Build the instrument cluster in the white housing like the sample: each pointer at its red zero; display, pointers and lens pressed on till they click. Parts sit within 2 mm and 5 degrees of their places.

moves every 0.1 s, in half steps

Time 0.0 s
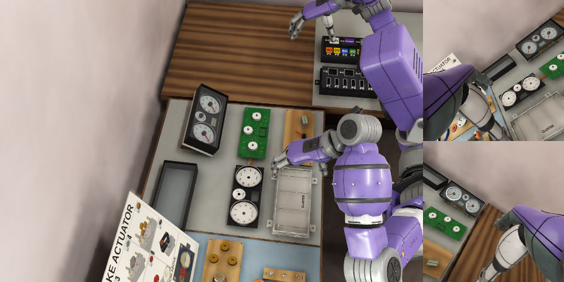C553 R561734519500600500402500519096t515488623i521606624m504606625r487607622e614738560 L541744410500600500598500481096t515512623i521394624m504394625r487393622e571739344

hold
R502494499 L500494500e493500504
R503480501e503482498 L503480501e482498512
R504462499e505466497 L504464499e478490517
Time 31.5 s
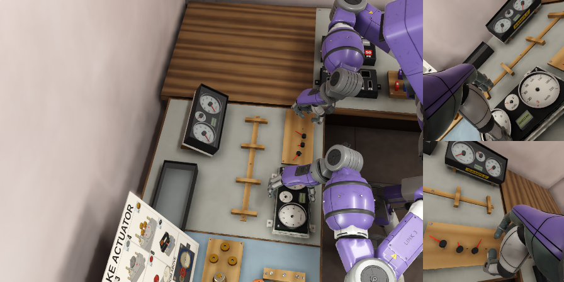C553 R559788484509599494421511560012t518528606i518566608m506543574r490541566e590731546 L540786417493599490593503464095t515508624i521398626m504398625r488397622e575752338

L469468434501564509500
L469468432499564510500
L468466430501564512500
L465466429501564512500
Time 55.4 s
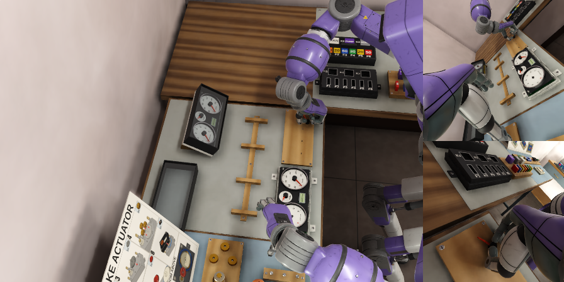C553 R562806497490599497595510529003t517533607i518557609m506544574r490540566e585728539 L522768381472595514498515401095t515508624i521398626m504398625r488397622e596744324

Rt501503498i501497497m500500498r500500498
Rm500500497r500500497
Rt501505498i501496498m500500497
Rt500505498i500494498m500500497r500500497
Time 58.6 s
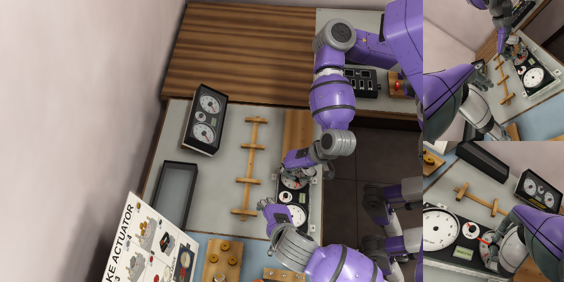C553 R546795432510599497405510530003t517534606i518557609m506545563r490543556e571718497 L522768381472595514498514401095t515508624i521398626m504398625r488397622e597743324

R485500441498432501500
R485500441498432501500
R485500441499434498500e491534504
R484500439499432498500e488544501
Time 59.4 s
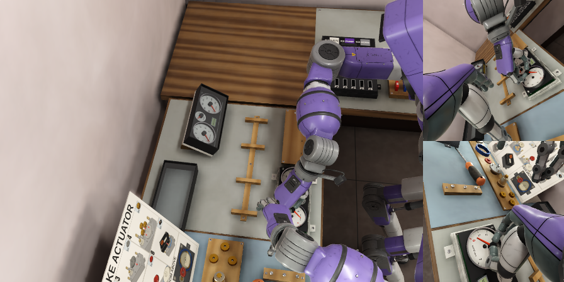C553 R540797409508599506418510444003t517534606i518557609m506545563r490543556e567736495 L522768381472595514498514401095t515508624i521398626m504398625r488397622e597743324

R497522488500486500500
hold
hold
hold
R501500502497504502500
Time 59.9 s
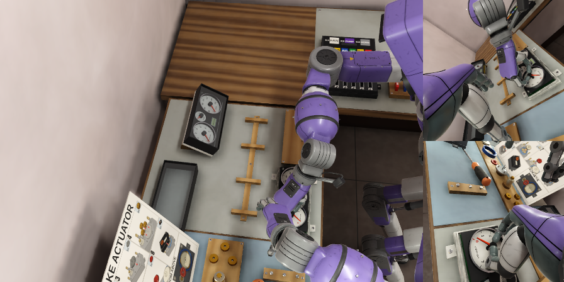C553 R540799408508599507420510441003t517534606i518557609m506545563r490543556e567741495 L522768381472595514498514401095t515508624i521398626m504398625r488397622e596744324

R501502502495506503500e501518509
R501502502495508503500
R500504500495508503500e501524504
R502510499
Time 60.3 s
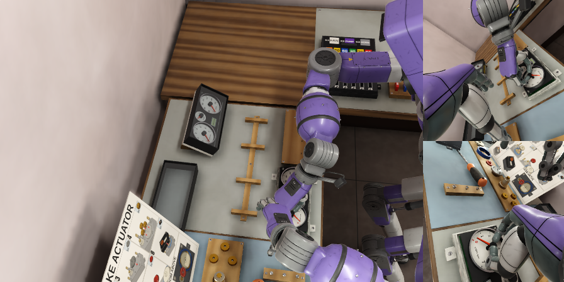C553 R540799408506600502417506445003t517534606i518557609m506545563r490543556e567745496 L522768381472595514498515401095t515508624i521398626m504398625r488397622e597743324

R500516500498502501500
R500510500
hold
hold
Rt501503499i501496498
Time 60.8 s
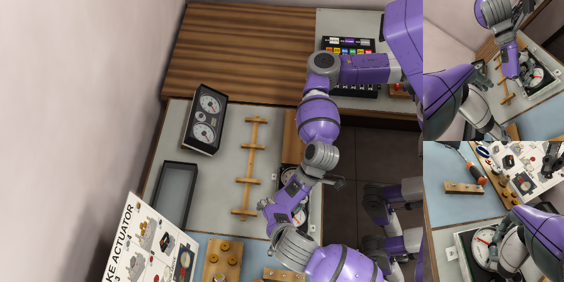C553 R540801408505600502416505446003t517534606i518557609m506545563r490543556e567747496 L522768381472595514498515401095t515508624i521398626m504398625r488397622e597743324

Rt500500501i500499500
Rt500499500i500501500
Rt500498500i500502500
Rt500497500i500503500
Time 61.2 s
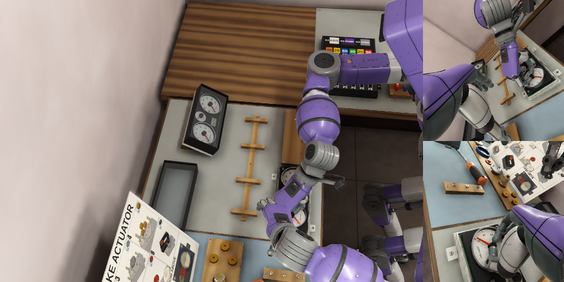C553 R540801408505600502416505446004t517532607i518558609m506545563r490543556e567746496 L522768381472595514498515401095t515508624i521398626m504398625r488397622e597743324

Rt500497500i499504500m500500501
Rt500497499i499506499m500499505r500498505
Rt500499500m500498507r500497506
Rm500499507r500498508
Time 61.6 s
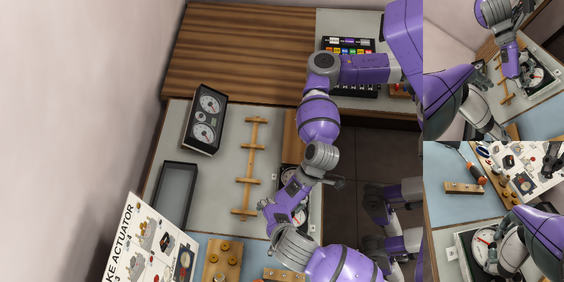C553 R540801408505600502416505446010t517529606i518564608m506543567r490541560e567747496 L522768381472595514498515401095t515508624i521398626m504398625r488397622e597743324

Rm500500506
Rr500500504
Rm500500503
Ri500499500
hold
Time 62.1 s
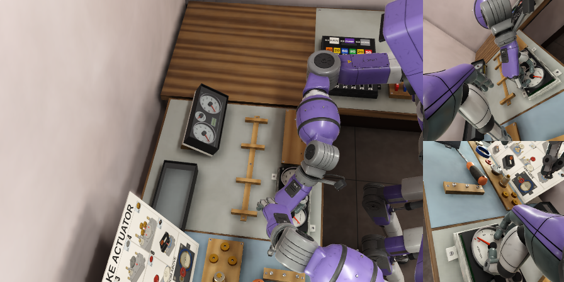C553 R540801408505600502416505446010t517529607i517565608m506543574r490540566e567747496 L522768381472595514498515401095t515508624i521398626m504398625r488397622e597743324

hold
R501474502498506504500
R501452502496512508500
R507452503491528518500
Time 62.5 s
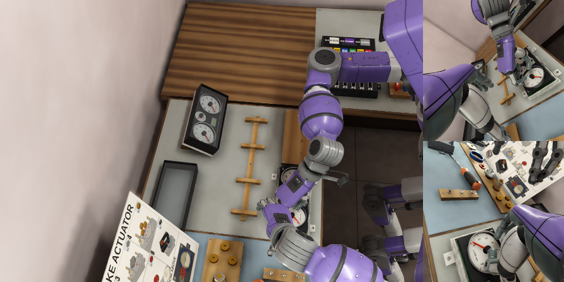C553 R540795408501600499413500451010t517529607i517565608m506543574r490540566e567744497 L522768381472595514498515401095t515508624i521398626m504398625r488397622e597743324

R509470503485544529500
R511480502483552535500
R511486502482552534500
R508492502486542526500
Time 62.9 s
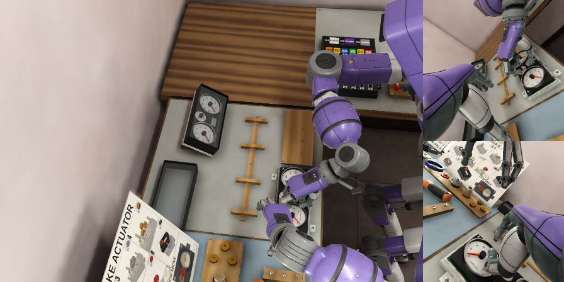C553 R541790409475596490404474487010t517529607i517565608m506543574r490540566e567743493 L522768381472595514498515401095t515508624i521398626m504398625r488397622e597743324

R507496500490530521500
R504498499496516512500
hold
hold
hold
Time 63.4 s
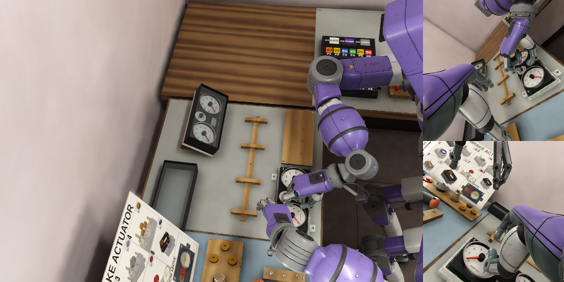C553 R541790409467594491406467498010t517529607i517565608m506543574r490540566e567744488 L522768381472595514498515401095t515508624i521398626m504398625r488397622e597743324

hold
Ri500501500
Rt513506502i500505503m500502504r500500501
Rt535522499i497535509m498511532r500499516
Rt545540489i501563499m497554551r497525548
Rt534552475i508565486m498598528r494577547
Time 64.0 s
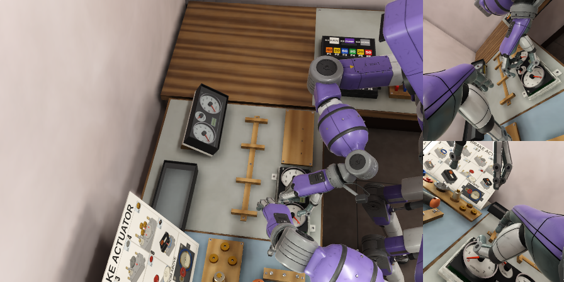C553 R541790409468594491406467497015t552549607i515601617m504557610r490541589e567744488 L522768381472595514498515401095t515508624i521398626m504398625r488397622e597743324

Rt507553468i508541481m500596493r493597516
Rt489538474i508514489r496573486
Rt488519487i504504496m501510492
Rt494503499i499492508m500491507r500510491
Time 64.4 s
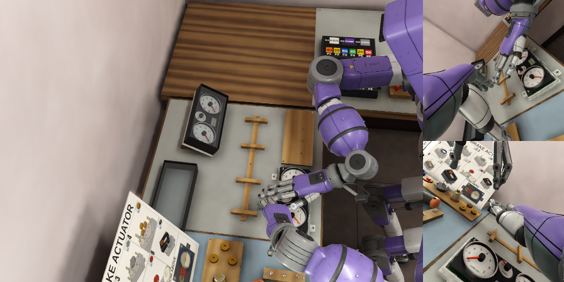C553 R541790409468594491406467497028t558602574i526641599m504650606r483638604e567744488 L522768381472595514498515401095t515508624i521398626m504398625r488397622e597743324

Rt498486509i492463525m499451520r501483511
Rt491471514i491430528m500411498r504430513
Rt479459509i495424515m502413465r507404480
Rt469458497i500444501m503449450r506428453
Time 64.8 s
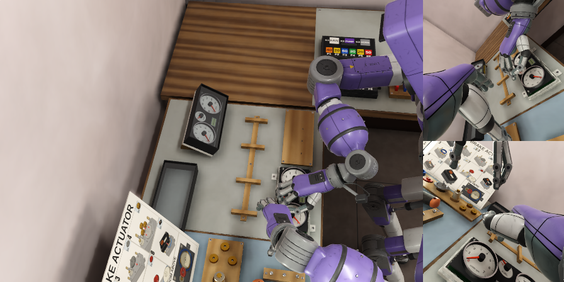C553 R541790409468594491406467497000t546576588i516576629m504559608r486568614e567744488 L522768381472595514498515401095t515508624i521398626m504398625r488397622e597743324

Rt477470494m502485467r504472454
Rt487485496
Rt494496497i500496499m500499496r500500492
R500502500t498498499
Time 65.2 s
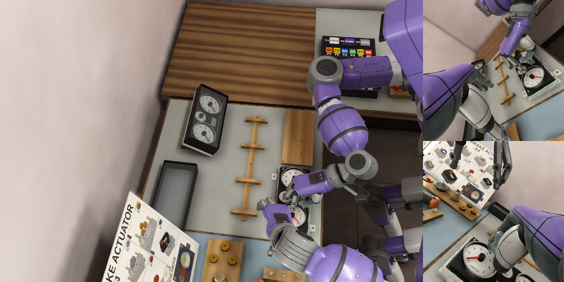C553 R541790409468594491406467497000t523547582i517550625m506544575r490540567e567744488 L522768381472595514498515401095t515508624i521398626m504398625r488397622e597743324

R500514500t498498499e500516500
R502524499e502534499
R502528499t499499500e503540501
R503526501500502500500i500499500e504538502
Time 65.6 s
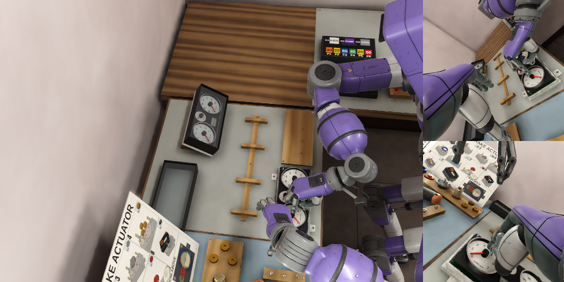C553 R542794409468594491406467497000t521545581i517549625m506543574r490540566e567750488 L522768381472595514498515401095t515508624i521398626m504398625r488397622e597743324

R501522502e504532502
R500518500e504528502
R500516500e504526502
R500522500e504526502
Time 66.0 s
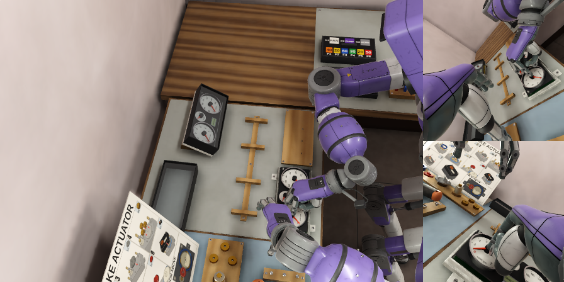C553 R542796409467594490406467499000t521545581i517548625m506543574r490540566e568756488 L522768381472595514498514401095t515508624i521398626m504398625r488397622e597743324

R500526500e504522502
R500528500e503516501
R498530501
R498532501i500498499
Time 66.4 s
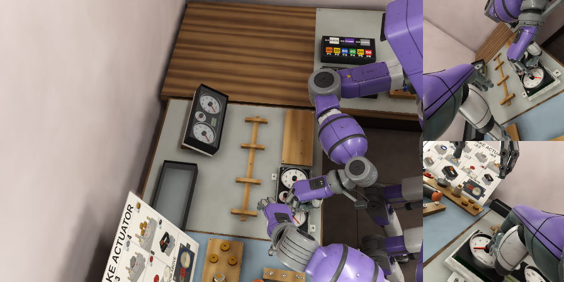C553 R542797409466593490406465499000t521545581i517549625m506543574r490540566e568757488 L522768381472595514498514401095t515508624i521398626m504398625r488397622e597743324

hold
R498530501
R498514501
R498498504i501497499
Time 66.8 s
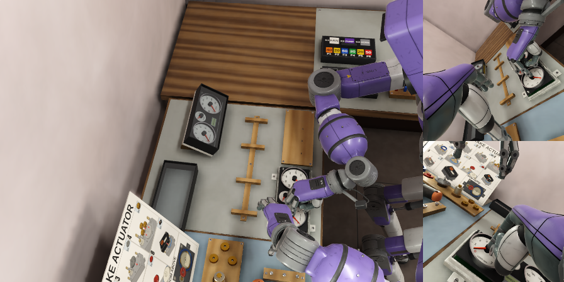C553 R542797409466594490406466499000t521545581i517550625m506543574r490540566e568757488 L522768381472595514498514401095t515508624i521398626m504398625r488397622e597743324

R493490519
R492484539i501496499
R490488554i500499500e497468557
R488494561i499501501e498450562
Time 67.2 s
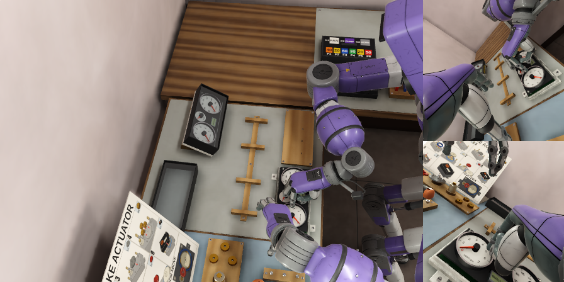C553 R540794416467594491406467498000t521545581i518546624m506543574r490540566e567754496 L522768381472595515498515401095t515508624i521398626m504398625r488397622e597743324

R488498554e501460557
R492500542
R495500522
hold
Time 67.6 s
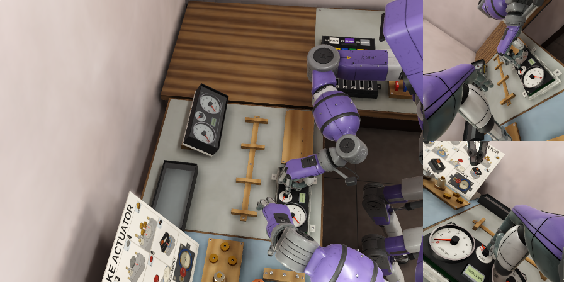C553 R539794425468594491406467498000t521544581i517547624m506543574r490540566e568748505 L522768381472595515498515401095t515508624i521398626m504398625r488397622e597743324

R500500500
hold
hold
R501506502500498500500
R501514502
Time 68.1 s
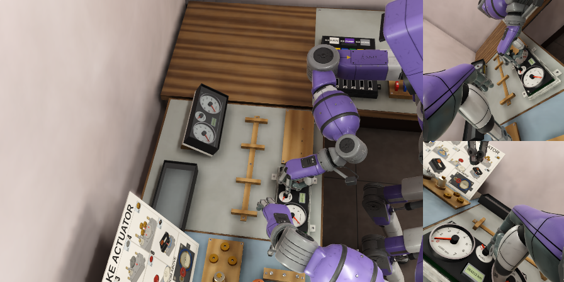C553 R539795425468594491406467498000t521544581i517547624m506543574r490540566e568749505 L522768381472595514498515401095t515508624i521398626m504398625r488397622e597743324

R501516502
R500516500
R500516500
R502522499
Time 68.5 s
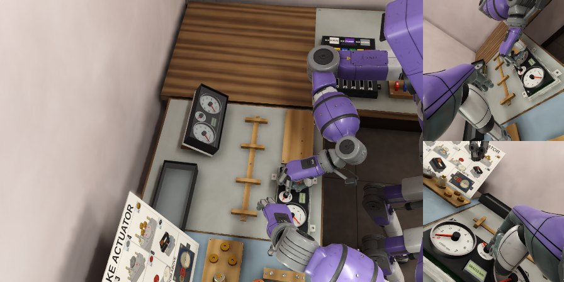C553 R539797425467594490406466498000t521544581i517547624m506543574r490540566e568750505 L522768381472595514498514401095t515508624i521398626m504398625r488397622e597743324

R500526500i500502501
R500528500
R500530500
R499532498
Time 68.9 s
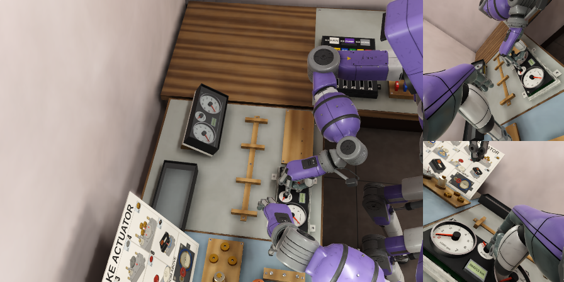C553 R539797425466593490406465498000t521544581i517548625m506543574r490540566e568750505 L522768381472595514498514401095t515508624i521398626m504398625r488397622e597743324

hold
R497528499501500494500
R497512499
R502494499
R524492493
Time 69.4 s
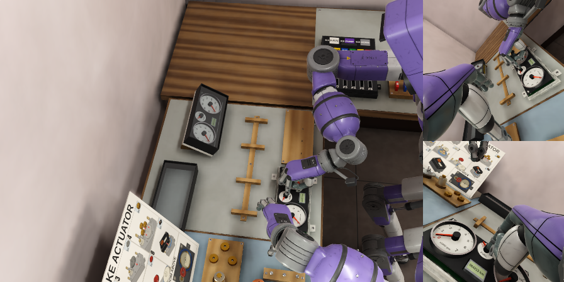C553 R539796425467594490406467498000t521545581i517549625m506543574r490540566e568750505 L522768381472595514498514401095t515508624i521398626m504398625r488397622e597743324

R549494491e496488479
R557502491i500499500e494478473
R548506492e495470470
R526506495e497480481
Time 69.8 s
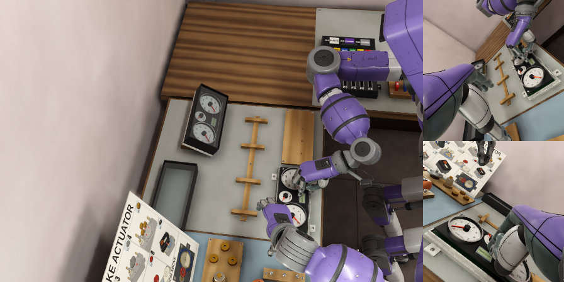C553 R549796423468594490406467498000t521545581i517548625m506543574r490540566e567746500 L522768381472595514498515401095t515508624i521398626m504398625r488397622e597743324

hold
hold
hold
R500506500
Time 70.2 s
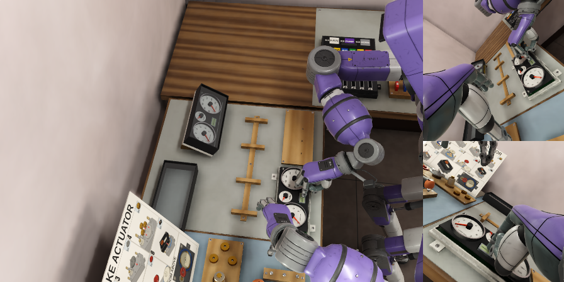C553 R550797423468594490406467498000t521544581i517547624m506543574r490540566e567745499 L522768381472595514498515401095t515508624i521398626m504398625r488397622e597743324

R502512499
R502516499
R500516500
R500516500
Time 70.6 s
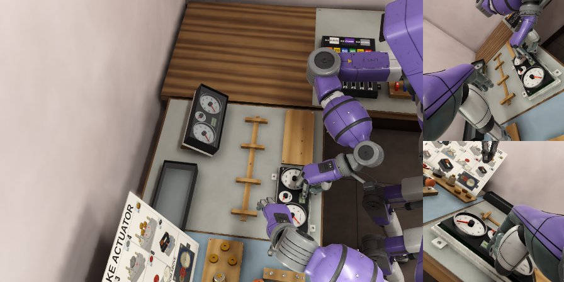C553 R551799423467594490406467498000t521544581i517547624m506543574r490540566e567746499 L522768381472595514498514401095t515508624i521398626m504398625r488397622e597743324

R501522502502500499500
R500526500
R498528501
R498530501i500501500
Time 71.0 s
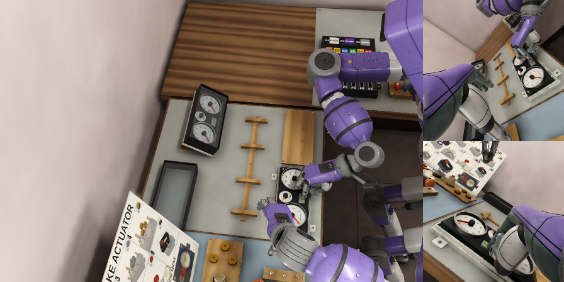C553 R551799423466593490406466498000t521544581i517548624m506543574r490540566e567746498 L522768381472595514498514401095t515508624i521398626m504398625r488397622e597743324

hold
R498530501i499501500
R498528501
R499512503
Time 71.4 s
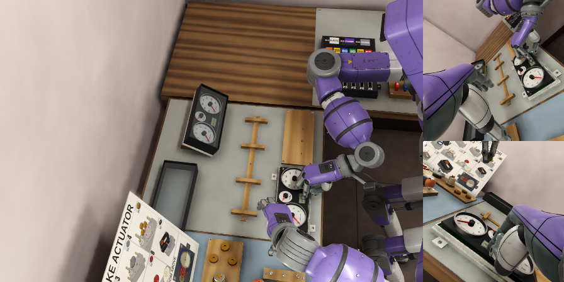C553 R551799423466593490406466498000t521544581i517548624m506543574r490540566e567746498 L522768381472595514498514401095t515508624i521398626m504398625r488397622e597743324

R499494506
R493484522
R490476540
R486482555i500501500
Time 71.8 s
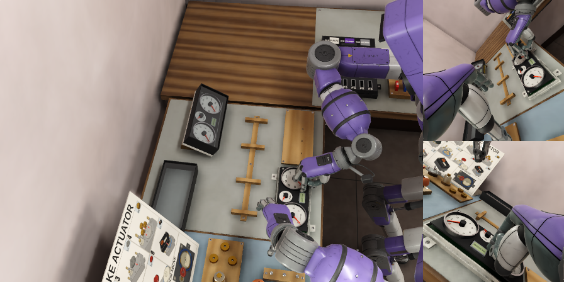C553 R549796429468594491406467498000t521544581i517547624m506543574r490540566e568744503 L522768381472595515498515401095t515508624i521398626m504398625r488397622e596743324

R485488560
R486492555i500501500
R489494541i500501500
R494498523
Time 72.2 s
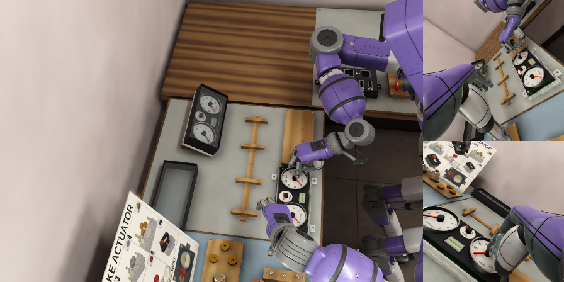C553 R547794439468594491405467498000t521544581i518546624m506543574r490540566e571741516 L522768381472595515498515401095t515508624i521398626m504398625r488397622e597743324

Ri500501500
R498500501
hold
Ri500501500
hold
R502504499
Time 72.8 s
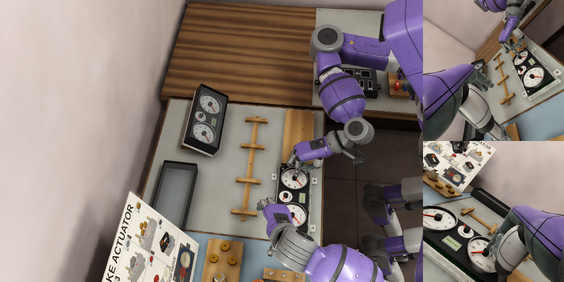C553 R546794440468594491405467498000t521544581i518545624m506543574r490540566e571740517 L522768381472595514498515401095t515508624i521398626m504398625r488397622e597743324

R503510501
R501514502
R501514502
R500516500
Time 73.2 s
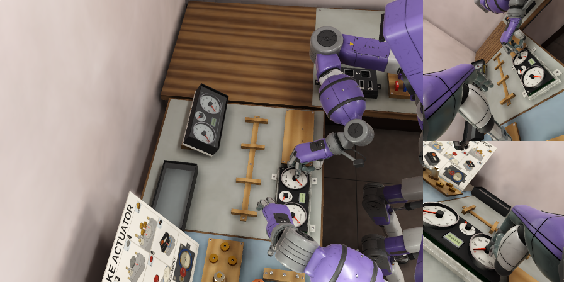C553 R547796440468594490406467498000t521544581i518545624m506543574r490540566e571742517 L522768381472595514498514401095t515508624i521398626m504398625r488397622e597743324

R500518500i500501500
R500524500
R500528500i499503501
R500530500i499504501
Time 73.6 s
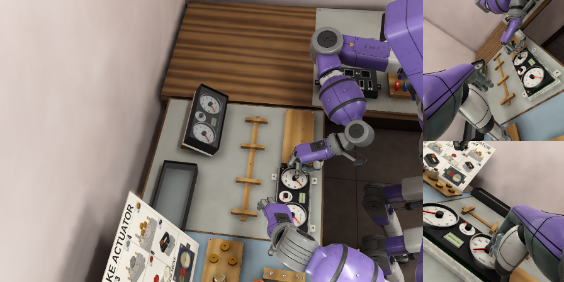C553 R547797440466594490406466498000t521544581i518545624m506543574r490540566e571742517 L522768381472595514498514401095t515508624i521398626m504398625r488397622e597743324

R500532500
Ri499502501
R498532501
R498524501i499502501
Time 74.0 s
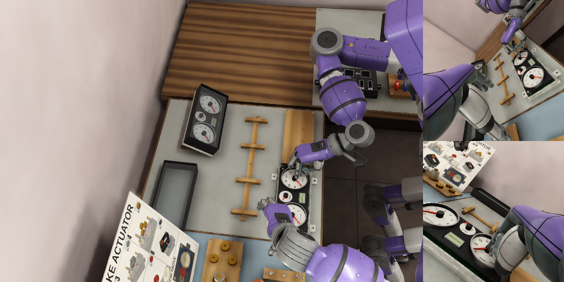C553 R547797439466593490406465498000t521544581i517547624m506543574r490540566e571743517 L522768381472595514498514401095t515508624i521398626m504398625r488397622e597743324

R498512501i499504501
R497498502
R498486501i499504501
R498482501
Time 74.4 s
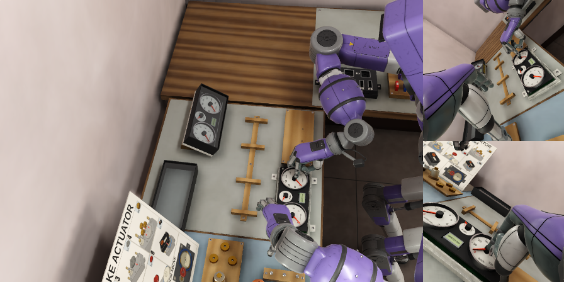C553 R547796440468594491405467498000t521544581i517547624m506543574r490540566e571741517 L522768381472595514498515401095t515508624i521398626m504398625r488397622e596743324

Ri500502501
hold
Ri500501500
Ri500499500
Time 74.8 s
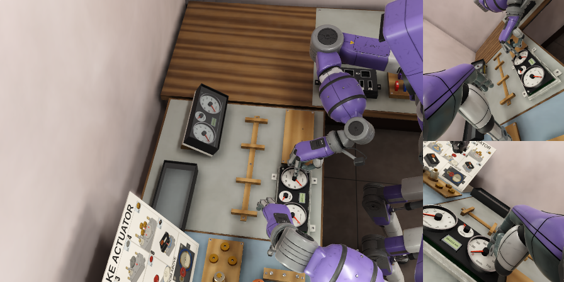C553 R547794440468594491405467498000t521545581i517549625m506543574r490540566e571740517 L522768381472595514498515401095t515508624i521398626m504398625r488397622e597743324

Lt500501500i500498499
Lt500507498i500490496m500495498r500498499
Lt499516492i500481489m500485493r500490495
Lt499522486i500478485m500477487r500481489
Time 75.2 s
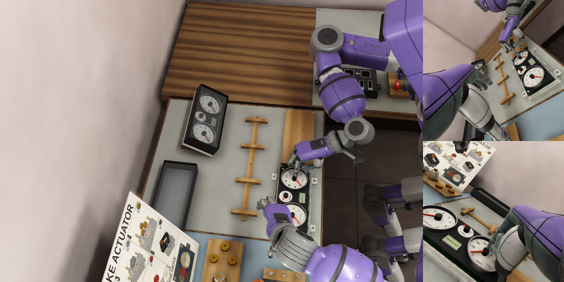C553 R547794440468594491405467498000t521545581i517548625m506543574r490540566e571740517 L522768381472595514498515401096t515516621i521389621m504392623r488394620e597743324

Lt502520485i500482486m500478486r500479487
Lt500512490m500486490r500486491
Lr500490493
hold
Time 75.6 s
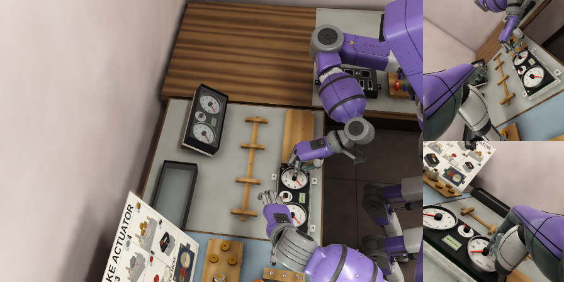C553 R547794440468594491405467498000t521545581i517548625m506543574r490540566e571740517 L522768381472595514498515401096t515536607i521371608m504370609r488373607e597743324

Lt500501499
R501490509 L488502508499494498500t501495505i500506505m500506505r500507506
R499476524501496497500 L470508520499482496500t500489509i500511510m500512510r500512510
R495462547504490495500 L448512537502470492500t500489508i500512509m500512509r500511509
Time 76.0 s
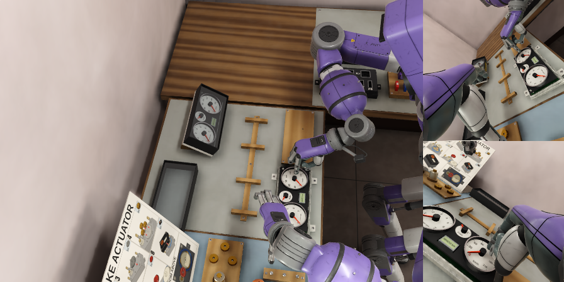C553 R547792442469594490405468497000t521545581i517548625m506543574r490540566e573739520 L519769383473595513504514401096t515532611i521376612m504375614r488376611e594744325

R492452568504484492500 L430516551502458489500t500491506i500506504m500505504r500506504
R494446581505480489500 L419518558502452489500t500498502i500503501m501500500
R495442587505480489500 L415520561502450489500t500501499i500503502m500501500e437508542
R500440587506480491500 L413520560503448491500t500504497i500501501m500502501e432504550
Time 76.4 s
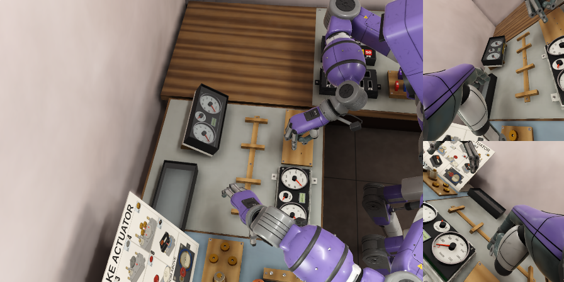C553 R546781458476597491405475483000t521545581i517548625m506543574r490540566e587729542 L503773394479598506537514408096t515525616i521383617m504381617r488382615e581747333

R506442585508480490500 L413520560502448492500t500499500e431498555
R516446583508482490500 L413520560501450490500t500497502i500501500m501500500e430500565
R526446583506482491500 L413518560502450489500t500492503i500505502m500502500e433498573
R535446582504482492500e604506556 L412520563503448491500t500499501i500499500m500500501
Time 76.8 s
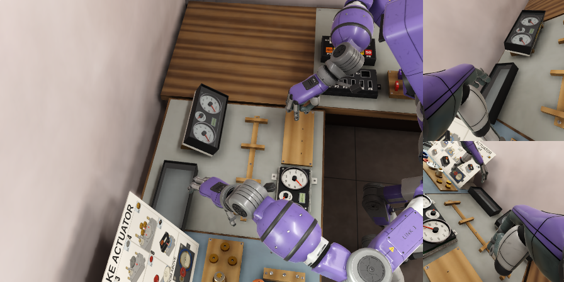C553 R549769476483598493407482469000t521545581i517548625m506543574r490540566e609723558 L484777407486599501569511428096t515522617i521386618m504383618r488382615e566746347

R540450579505482489500e593522546 L413522560502448492500t500496502i500501501m500501501
R542452578505482489500e581528532 L413520560501448490500t500502499i501497499m500500501
R543452579508482490500e576530529 L410522560502448489500t500502499
R542456575506484491500e565526519 L419524556502454492500
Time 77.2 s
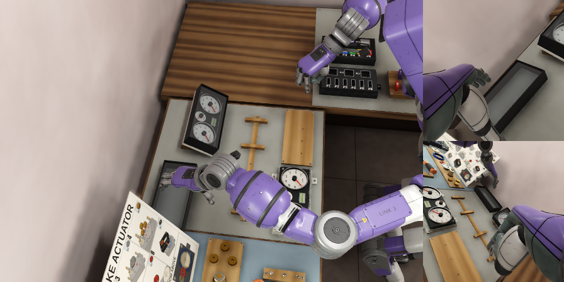C553 R558758493490599494411488457000t521545581i517548625m506543574r490540566e628729566 L466782419495600500591504459096t515522617i521384618m504383619r488382615e553745369

R539460566506486491500e549522513 L433528544501462494500
R533466557506488491500e537516509 L446532534501468494500
R526472547504490492500e529506505 L462528523501478497500
R519480536504492495500 L484522513497490499500
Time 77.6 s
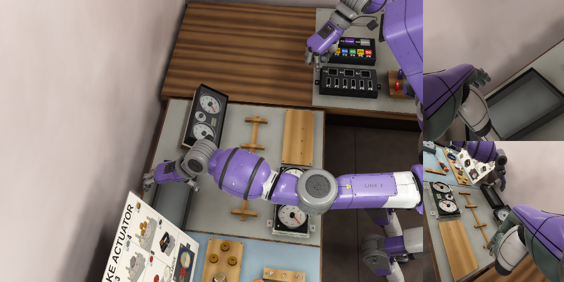C553 R565750506495600497415494448000t521545581i517548625m506543574r490540566e638732568 L455787427500600500598500481096t515523617i521384618m504383619r488382615e548743395

R516484528502494496500 L496520501498496501500
R514484524502494496500 L497520499
R514484524502494496500e501510502 L498518501500498500500
R513484523503494498500e488522503 L498516504
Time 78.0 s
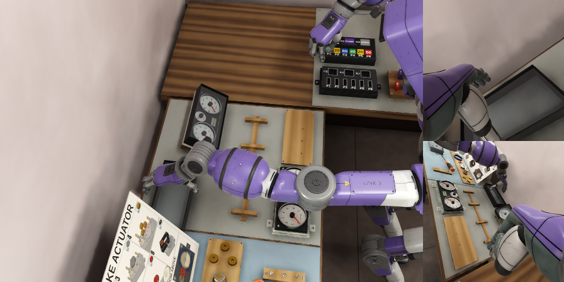C553 R569747511498600498417497444000t521545581i517548625m506543574r490540566e640734569 L454791427500600500599500483096t515523617i521384618m504383619r488382615e548745397

R510488519505494497500e472536502 Le502504506
R508490516e461546499 Le501502502
R508490516501498497500e462548497 L499500498
R509490518e465540494
